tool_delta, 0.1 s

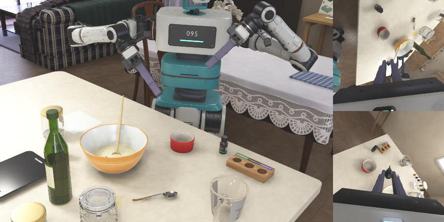R -11 525 1231, 58 64 -51, -16 -52 -84, 24. L 169 448 1313, -69 71 -15, -16 -35 -92, 16. Base. Camera 749, 2 44 90, 100 -4 0

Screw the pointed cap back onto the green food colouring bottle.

R537467515510508506496 L501500520500500500494 B500500500
